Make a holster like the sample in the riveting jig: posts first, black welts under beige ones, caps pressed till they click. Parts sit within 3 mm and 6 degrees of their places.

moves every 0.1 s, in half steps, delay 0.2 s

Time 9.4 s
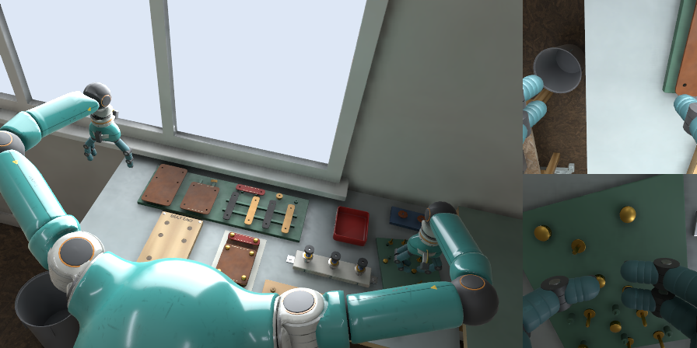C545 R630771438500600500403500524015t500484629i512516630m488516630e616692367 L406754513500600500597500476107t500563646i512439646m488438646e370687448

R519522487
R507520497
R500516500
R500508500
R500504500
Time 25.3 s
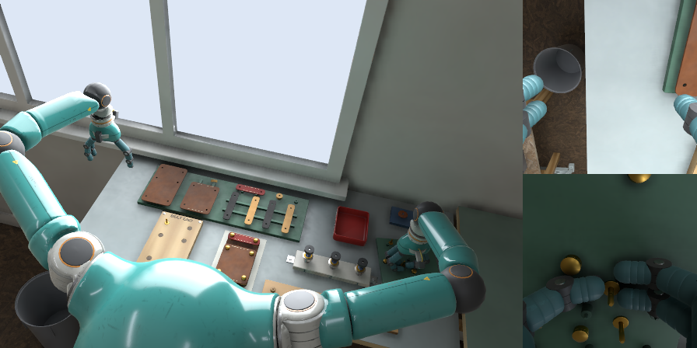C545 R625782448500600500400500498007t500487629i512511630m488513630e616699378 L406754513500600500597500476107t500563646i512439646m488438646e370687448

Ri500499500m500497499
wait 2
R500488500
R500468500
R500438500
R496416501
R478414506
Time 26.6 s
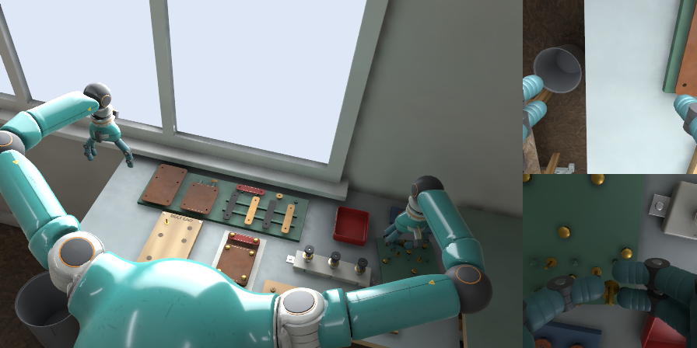C545 R615759449500600500400500500007t500487629i512510630m488513630e615693375 L406754513500600500597500476107t500563646i512439646m488438646e370687448

R391500517500506502500e492504541
R391500515500506502500e489504547
R393500517500506500500e485504554
R393500517500506500500e479504563
R391500517500504502500
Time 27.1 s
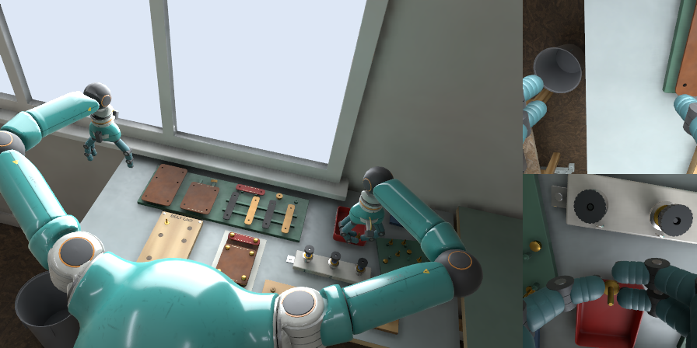C545 R585759454500600500400500505007t500487629i512510630m488513630e613693385 L406754513500600500597500476107t500563646i512439646m488438646e370687448

R391500515500504502500
R393500517500506500500
R393500517500506500500
R391500517500506502500e448500575
R391500517502506502500
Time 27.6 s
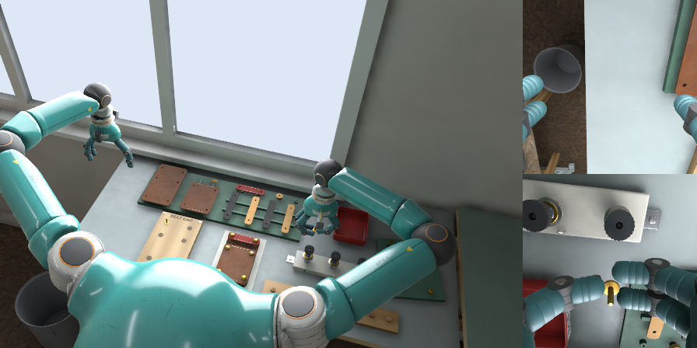C545 R552759459501600500401501510007t500487629i512510630m488513630e603695408 L406754513500600500597500476107t500563646i512439646m488438646e370687448

R393500517502504500500
R393500515500504500500
R393498517500506500500e424502564
R393500517500506502500e414498560
R393500517500504502500
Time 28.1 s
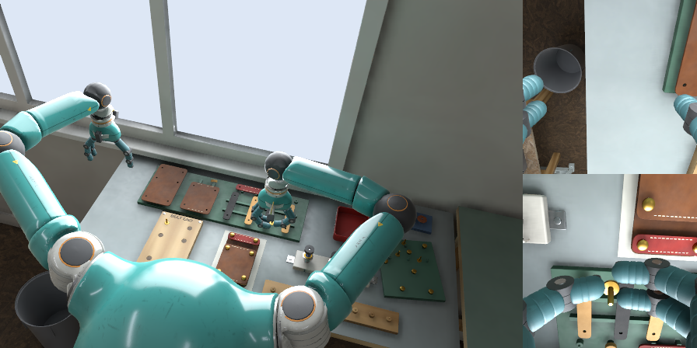C545 R525759463501600500401501515007t500487629i512510630m488513630e588696424 L406754513500600500597500476107t500563646i512439646m488438646e370687448

R393500515502504500500
R391500517502506500500
R391500517502506500500e399500535
R393502517502504500500e399498527
R397506516502504500500e402506519
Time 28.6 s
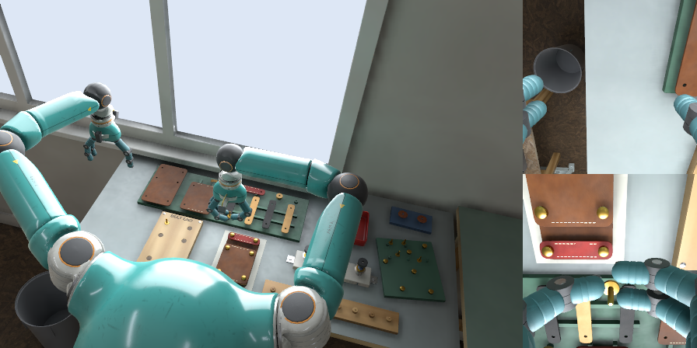C545 R491759468500600500402500521007t500487629i512510630m488513630e557697441 L406754513500600500597500476107t500563646i512439646m488438646e370687448

R414530511500504502500e416522514
R437556508500504502500e437532508
R468570506
R489570502
R500556500
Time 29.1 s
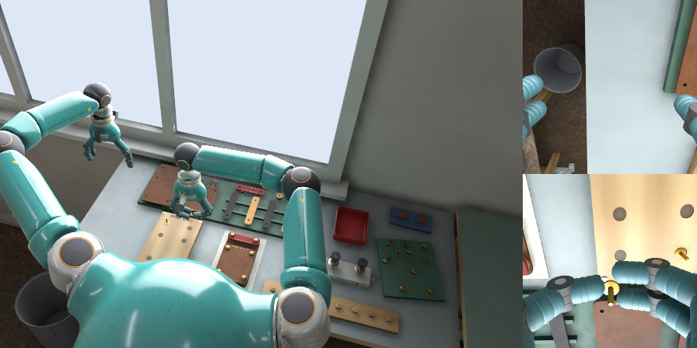C545 R469765471500600499403501524007t500487629i512510630m488513630e538701444 L406754513500600500597500476107t500563646i512438646m488438646e370687448

R500536498
R500520498
R502510500
R502504500
hold
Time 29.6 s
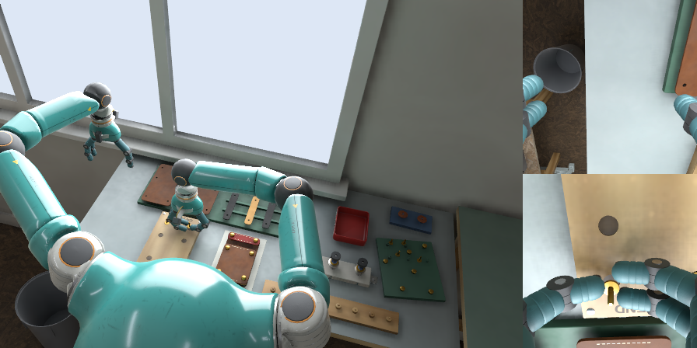C545 R468778471500600500403500524007t500487629i512510630m488513630e536709444 L406754513500600500597500476107t500563646i512439646m488438646e370687448

R500500500
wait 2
R498504502
R498508502
R500508502
R500506502
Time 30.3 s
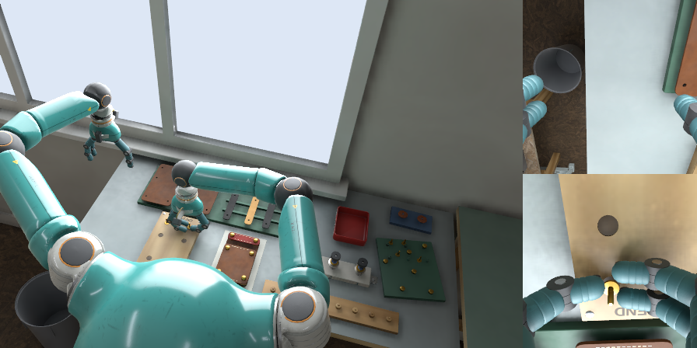C545 R468780472500600500403500524007t500487629i512510630m488513630e536709444 L406754513500600500597500476107t500563646i512439646m488438646e370687448

hold
hold
Rt500501500m500499500
Rt500499500i500501500m500501500
Rt500498500i500503500m500503500
Rt500496500i500504500m500504500
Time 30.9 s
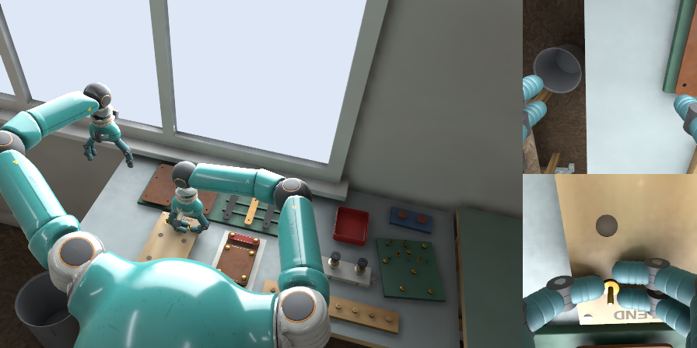C545 R468780472500600500403500524007t500487629i512510630m488513630e536710444 L406754513500600500597500476107t500563646i512439646m488438646e370687448

hold
hold
hold
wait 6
R500480500
R500456500
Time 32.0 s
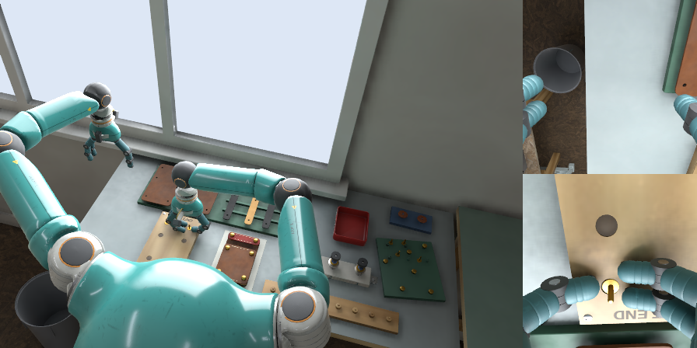C545 R468780472500600500403500524014t500484629i512514630m488516630e536710444 L406754513500600500597500476107t500563646i512438646m488438646e370687448

R504428501i500501500m500499500e506454499
R512410500
R537420499500502500500i500501501
R567448499500504500500i500501501
R592474500500506500500
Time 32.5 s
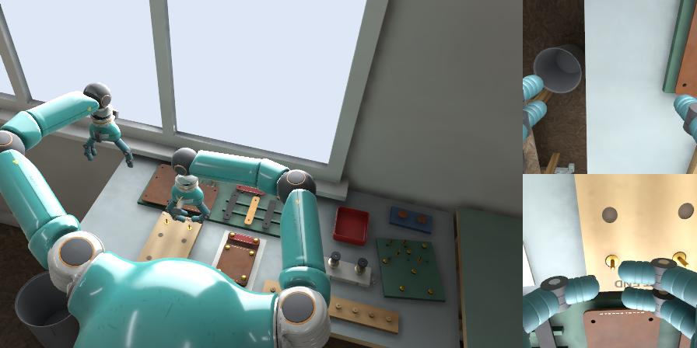C545 R469766472500600500403500524014t500483629i512514630m488516630e538701444 L406754513500600500597500476107t500563646i512439646m488438646e370687448

R604492501498506500500e591488482
R608500499498506498500
R608500499500506498500
R608502499500508500500
R608500499498508500500
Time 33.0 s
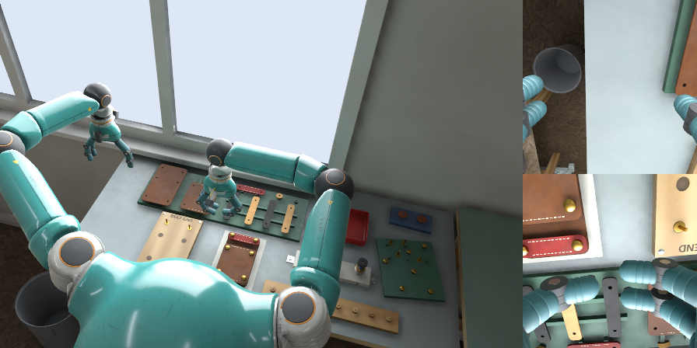C545 R493758472500600500404500529015t500483629i512515631m488515630e561696440 L406754513500600500597500476107t500563646i512439646m488438646e370687448

R608500499498506500500e576496456
R606500499500506500500e573490450
R606502499500506500500
R608500501500506498500
R608502499498508498500
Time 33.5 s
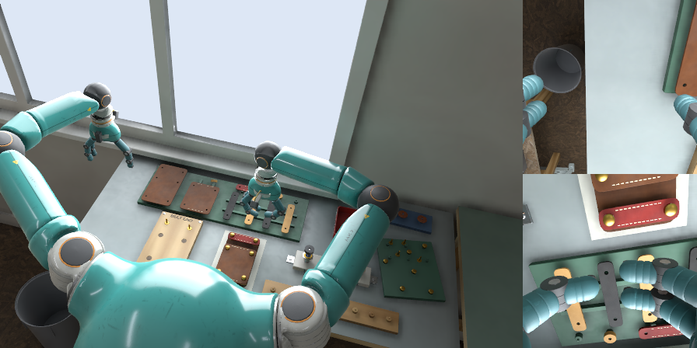C545 R526758471499600501407499536015t500483629i512515631m488515630e588696425 L406753513500600500597500476107t500563646i512438646m488438646e370687448

R606500499500508500500
R608500499500506500500
R608500499500506500500e539494451
R608500501500506500500e532492453
R608500501500506498500
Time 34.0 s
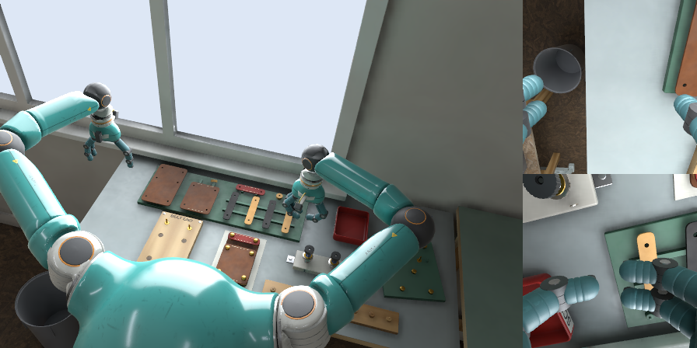C545 R557758471500600500409499542015t500483629i512515631m488515630e602696409 L406754513500600500597500476107t500563646i512438646m488438646e370687448

R606500499500508498500
R606502499498508500500
R608500499500506500500
R608500499500506498500
R608500499500506498500e507498483
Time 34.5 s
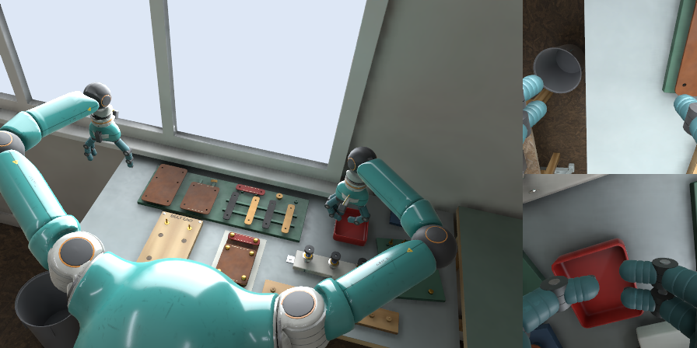C545 R583759471499600500412500547015t500483629i512515631m488515630e607696401 L406754513500600500597500476107t500563646i512438646m488438646e370687448

R608500499500506498500e504496491
R608500501500508498500
R604506501500508500500
R594522501500506500500
R578540499500504498500
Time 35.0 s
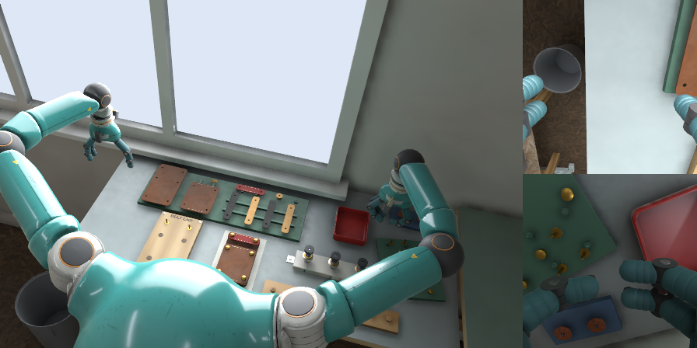C545 R614759471500600500415500553015t500483629i512515631m488515630e609697397 L406754513500600500597500476107t500563646i512438646m488438646e370687448

R547556499
R520562500
R506552499
R500534500
R500518500
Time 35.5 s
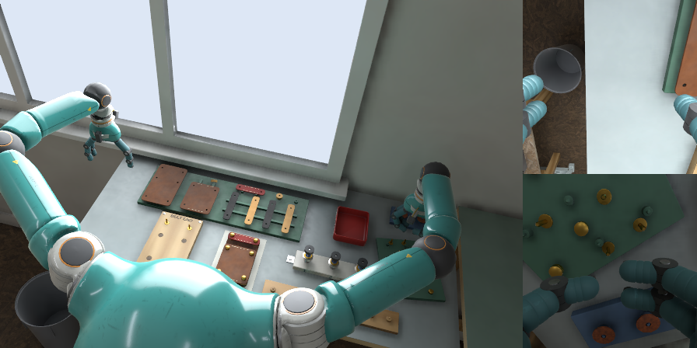C545 R631770471500600500417500556015t500483629i512515631m488515630e609704400 L406754513500600500597500476107t500563646i512438646m488438646e370687448

R500510500
hold
R498502502
hold
hold
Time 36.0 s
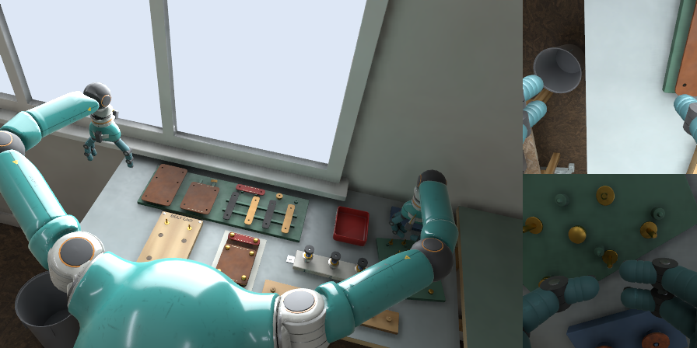C545 R631776471500600500417500556015t500483629i512515631m488515630e609706400 L406754513500600500597500476107t500563646i512438646m488438646e370687448

hold
R500506498
R499520494
R497528493
R498528498
R500520500
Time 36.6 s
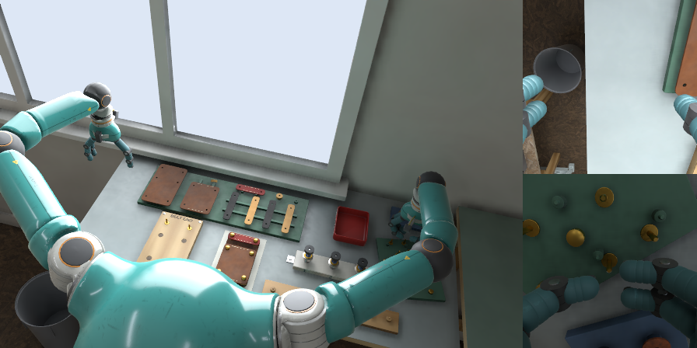C545 R631778470500600500417500556015t500483629i512515631m488515630e609707400 L406754513500600500597500476107t500563646i512438646m488438646e370687448

R500510500
hold
R500504500
Rt500505500i500496500m500495500
hold
Rt500501500i500499500m500501500
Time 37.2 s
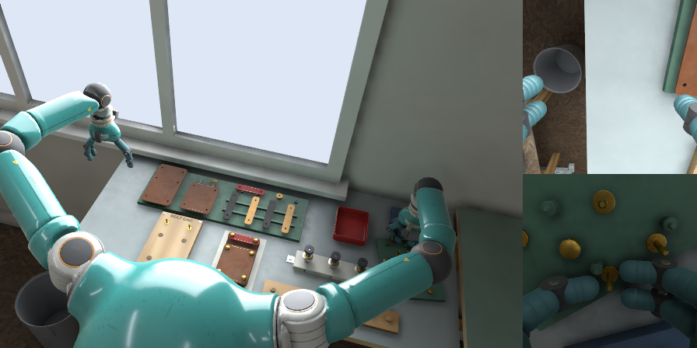C545 R631782470500600500417500556015t500483629i512515630m488515630e609709400 L406754513500600500597500476107t500563646i512438646m488438646e370687448

R500502498t500500499i500500499m500500499
Ri500500499
Rt500502499i500498500m500497499
R502502498t500501500i500499500m500498500
hold
Ri500499500
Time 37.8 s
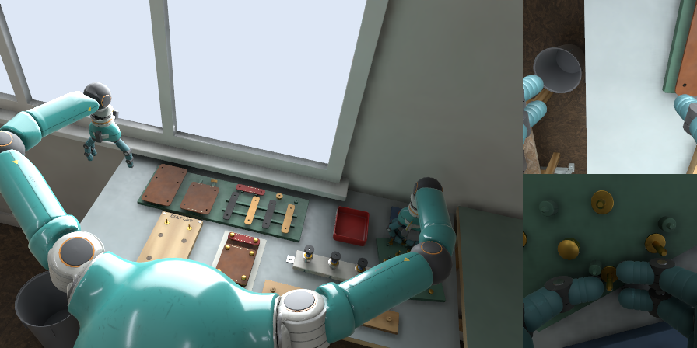C545 R630782470500600500417500556009t500487628i512512630m488513630e609709400 L406754513500600500597500476107t500563646i512438646m488438646e370687448

hold
Rt500501500i500498500m500498499
Rm500497499
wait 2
R500490498
R500472498m500498499
R500438502
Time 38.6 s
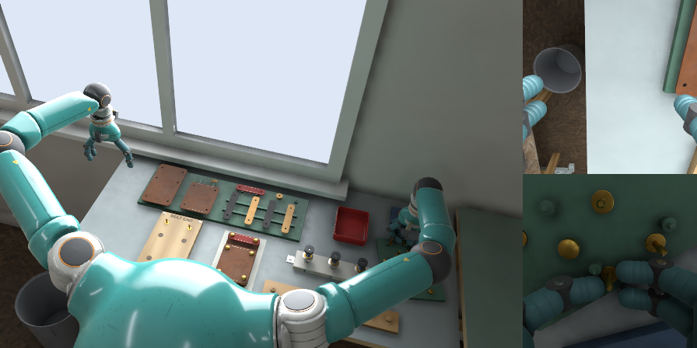C545 R631782470500600500417500556009t500487629i512512630m488513631e609709400 L406754513500600500597500476107t500563646i512438646m488438646e370687448

R495414503
R477412502
R453426501500498500500
R425454497498496500500
R400482498498494502500e502480488
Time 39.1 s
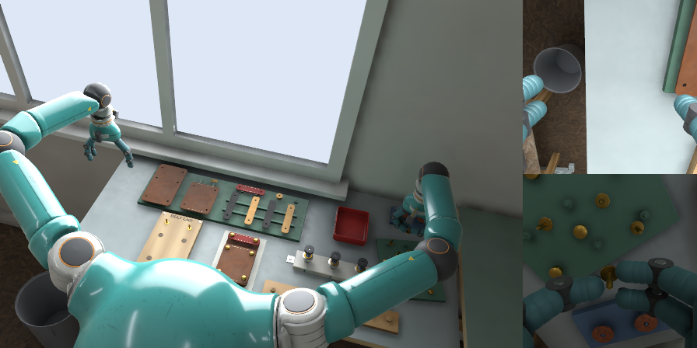C545 R627763470500600501417500555008t500487629i512512630m488511630e610700397 L406754513500600500597500476107t500563646i512438646m488438646e370687448

R392496499500494502500e499484496 Le502496500
R390498500500494502500
R391502496500494502500
R390498498500494500500
R390502498500494500500
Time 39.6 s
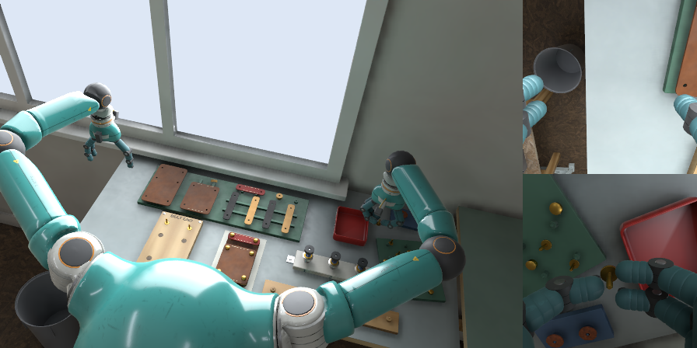C545 R602759470500600500414500551008t500487629i512512630m488511630e610697396 L406754513500600500597500476107t500563646i512438646m488438646e370687448

R390500500500494502500e485496532
R392498499500494502500e481496535
R392500499500494502500e475502544
R390502498500494502500e470504549
R390500498500494500500e465504552
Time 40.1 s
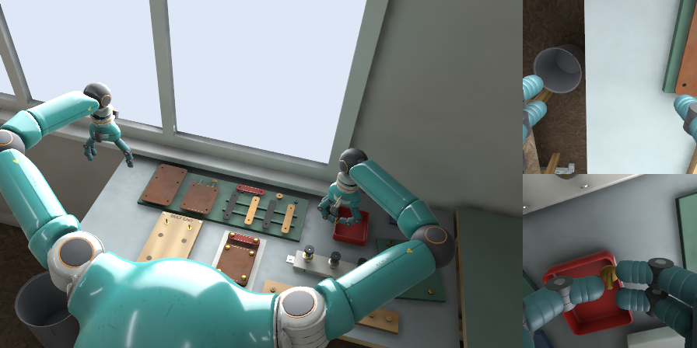C545 R569759469500600500411500546008t500487629i512512630m488511630e605697405 L406754513500600500597500476107t500563646i512438646m488438646e370687448

R392498499500494500500e461504553
R392498499500494502500e452502558
R390500498500494502500e448502557
R390500498500494502500e442500556
R392500499500494500500
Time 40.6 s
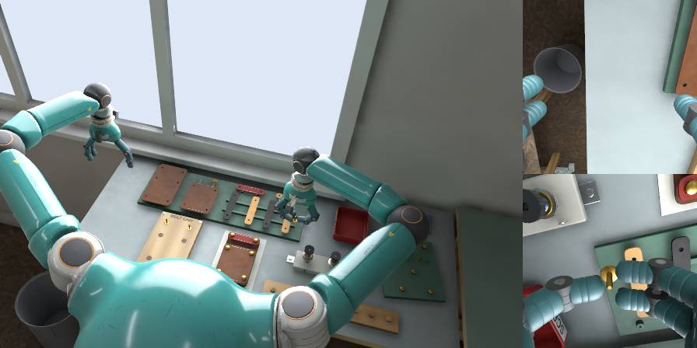C545 R542759469500600500409500541008t500487629i512512630m488511630e596698417 L406754513500600500597500476107t500563646i512438646m488438646e370687448

R392500499500494500500
R393502497500494500500
R392498499502494502500
R392498499502494502500e414498542
R390500498500494500500e409494537
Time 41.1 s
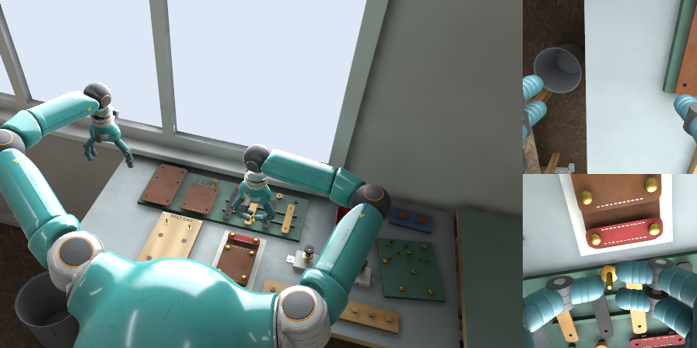C545 R508759468501600500406501535008t500487629i512512630m488511630e572699435 L406754513500600500597500476107t500563646i512438646m488438646e370686448

R390500498500494500500
R390498498502494500500
R392500499502494500500
R392500499500494502500
R392502499500494502500e395500503
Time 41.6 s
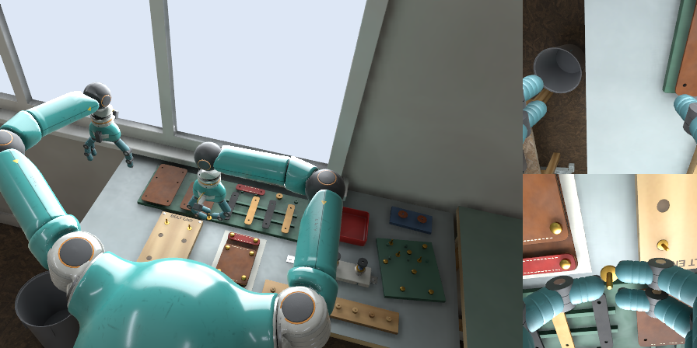C545 R481759467501600500405501530008t500487629i512512630m488511630e551699442 L406754513500600500597500476107t500563646i512438646m488438646e370686448

R396508499502494500500e397500496
R414532499502494500500e414518493
R437556498e438532492
R467568500
R490568500
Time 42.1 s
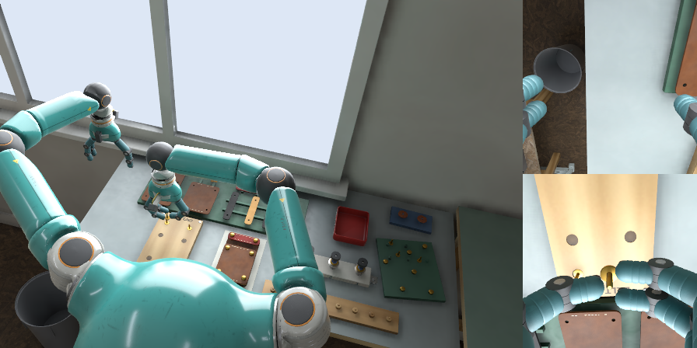C545 R451764467501600500403501525008t500487629i512512630m488511630e520703442 L406754513500600500597500476107t500563646i512438646m488438646e370687448

R500556500
R502536500
R500520500
R500510500
hold
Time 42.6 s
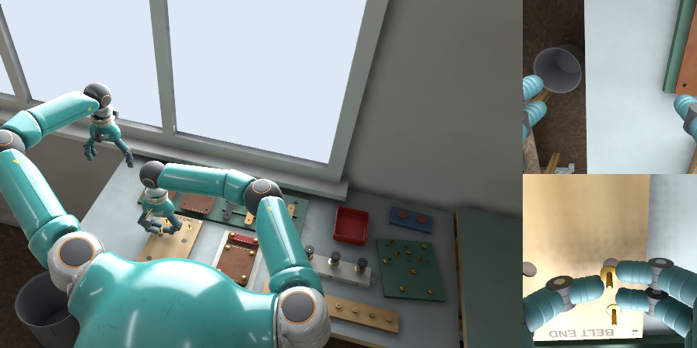C545 R448777467500600500403500525008t500487629i512512630m488511630e518710442 L406754513500600500597500476107t500563646i512438646m488438646e370687448

R500502500
hold
hold
Ri500498499
hold
hold
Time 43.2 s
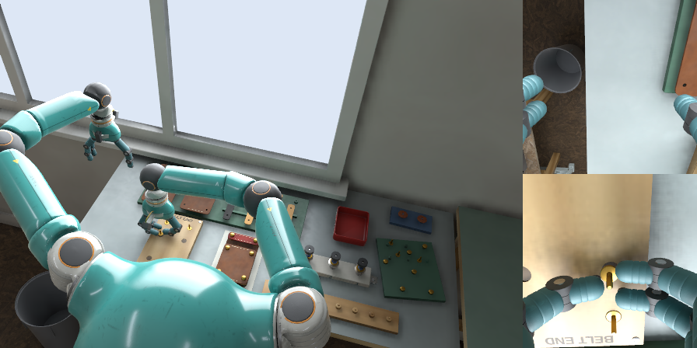C545 R448779467500600500403500525008t500487629i512512630m488511630e518711442 L406754513500600500597500476107t500563646i512438646m488438646e370687448

R500504500
R498506502
R498506502
R500504500
hold
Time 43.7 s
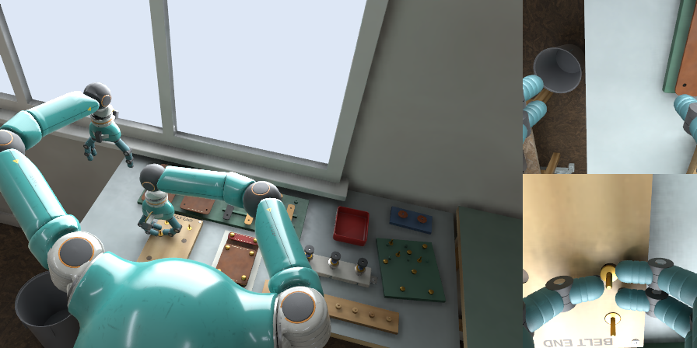C545 R448780467500600500403500525008t500487629i512512630m488511630e518711442 L406754513500600500597500476107t500563646i512438646m488438646e370687448

hold
Ri500499500
Rt500499500i500501500m500501500
Rt500497500i500502500m500503500
Ri500503500
Rm500503500
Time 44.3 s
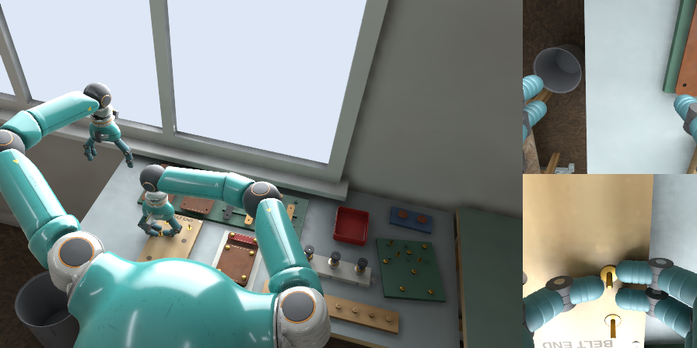C545 R448780467500600500403500525008t500487629i512512630m488511630e518712442 L406754513500600500597500476107t500563646i512438646m488438646e370687448

hold
Rt500499500m500501501
Rm500501501
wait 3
R500482500
R500458500
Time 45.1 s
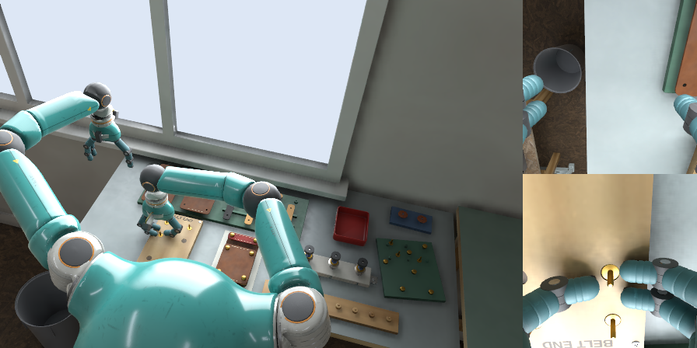C545 R448780467500600500403500525015t500484629i512515630m488515631e518712442 L406754513500600500597500476107t500563646i512438646m488438646e370687448

R502428500
R510412500e514446503
R538424502500502500500e540446506
R567446503500506500500e570464508
R589472504498508500500
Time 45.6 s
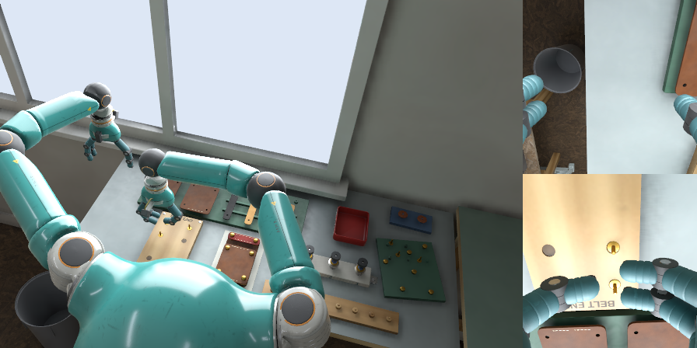C545 R450764467500600500403500525015t500484629i512515630m488515631e519704442 L406754513500600500597500476107t500563646i512438646m488438646e370687448

R602492502498508500500
R606500501500510500500
R608502501500510500500e600494490
R608500501498510500500
R606500501498508500500
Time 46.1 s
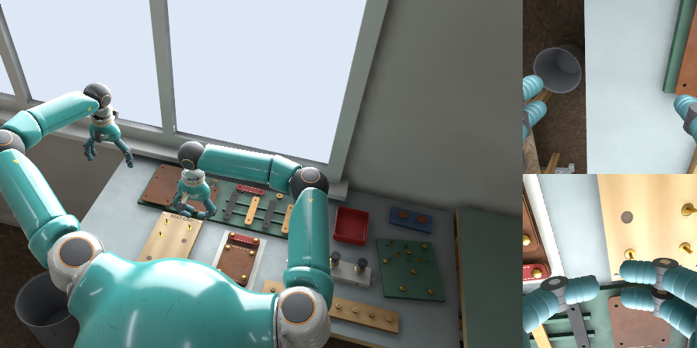C545 R479759468500600501406499533015t500484629i512515630m488515631e550698443 L406754513500600500597500476107t500563646i512438646m488438646e370686448

R606502503498508498500
R607500503498510498500
R608500501500510500500e584496460
R608500501500510500500e580496455
R606500503500510500500e573494451
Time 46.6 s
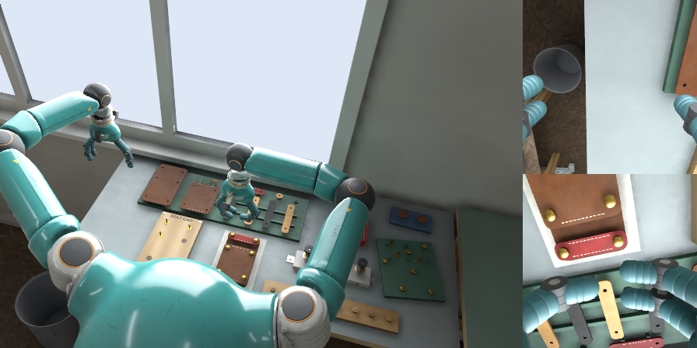C545 R509759468500600500409500542015t500484629i512515630m488515631e575698434 L406754513500600500597500476107t500563646i512438646m488438646e370687448

R606500503498508500500
R606500503498508500500
R606504501498510498500
R606500503500510498500
R607500503500510500500
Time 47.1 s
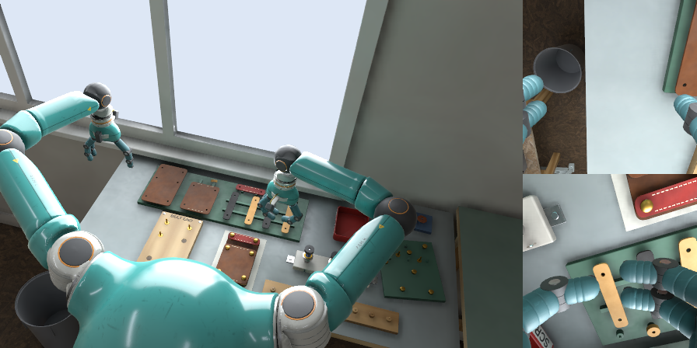C545 R539759469500600500413500549015t500484629i512515630m488515631e594698419 L406754513500600500597500476107t500563646i512438646m488438646e370686448

R608500501500510500500e541494447
R606500501500508498500e535492450
R606498503500508498500e530494453
R607498503500510500500e527494458
R606502503500510500500
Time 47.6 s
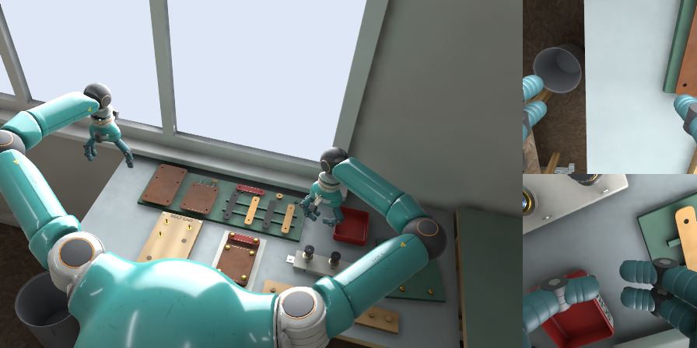C545 R565759469500600500417500556015t500484629i512515630m488515631e604697407 L406754513500600500597500476107t500563646i512438646m488438646e370687448

R606502503500510498500
R606502501500510498500
R608500501500508500500
R607500503500508500500
R604504503500510498500e505502497
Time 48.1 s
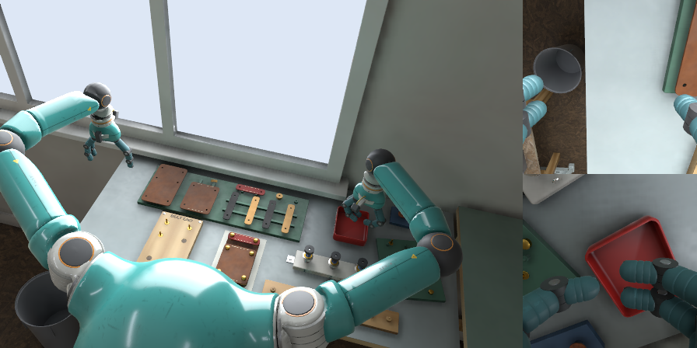C545 R598759470499600500423500564015t500484629i512515630m488515631e610698396 L406754513500600500597500476107t500563646i512438646m488438646e370687448

R591522502500508498500e500508500
R575540503500506498500e498516508
R545558501
R518560500
R504550499
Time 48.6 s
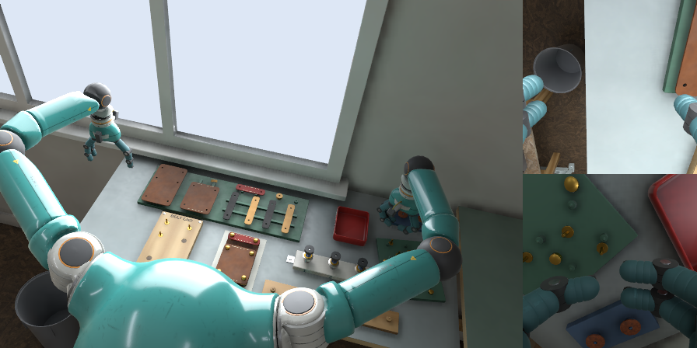C545 R620765471500600500428500569015t500484629i512515630m488515631e610700397 L406754513500600500597500476107t500563646i512438646m488438646e370687448

R500534500
R500520500
R500510500500502500500
R500504500
hold
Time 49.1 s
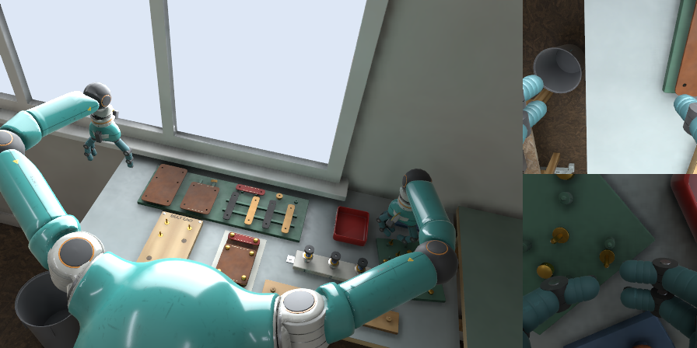C545 R621775471500600500428500569015t500484629i512515630m488515631e610705398 L406754513500600500597500476107t500563646i512438646m488438646e370687448

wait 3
R500506498
R499520494
R499528494
R499528496
R498520498
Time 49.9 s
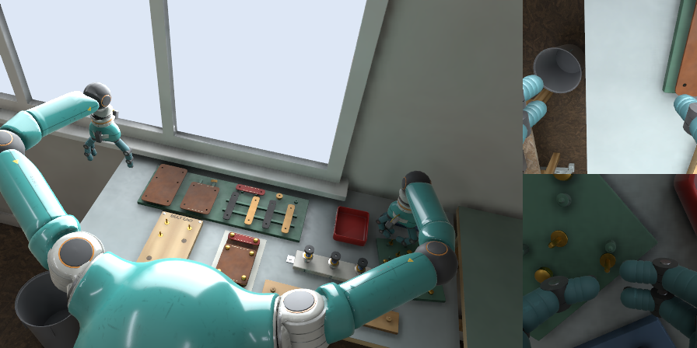C545 R621778470500600500428500570015t500484629i512515630m488515631e610706398 L406754513500600500597500476107t500563646i512438646m488438646e370687448

R500510500
R500504500
R500504500
Rt500501500
Rt500503500i500499500m500499500
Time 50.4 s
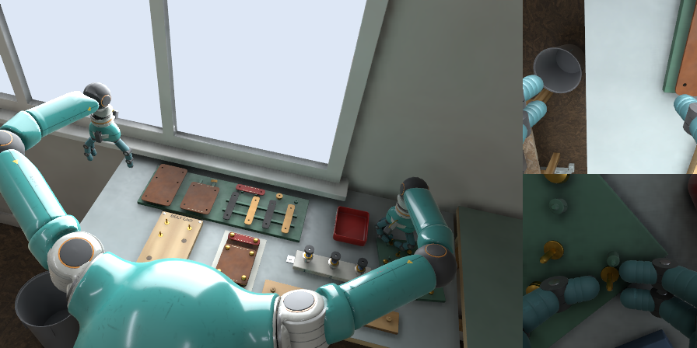C545 R621782470500600500428500570014t500484629i512515630m488515630e610707397 L406754513500600500597500476107t500563646i512438646m488438646e370687448

Rt500503499m500498499
Ri500498499
Ri500498500
Rt500501500m500499500
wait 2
Rt500501500i500498500m500499500
hold
Rm500499500
Rt500501500m500499500
Ri500498500
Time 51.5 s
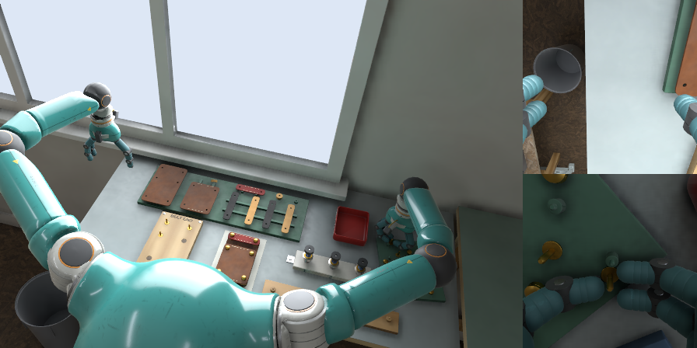C545 R621782470500600500428500570008t500487628i512513629m488512629e610708398 L406754513500600500597500476107t500563646i512438646m488438646e370687448

hold
Rm500499500
hold
Rt500501499
hold
R500494500t500501500
R502482500
R500456500
R500426500
R489412502500498500500
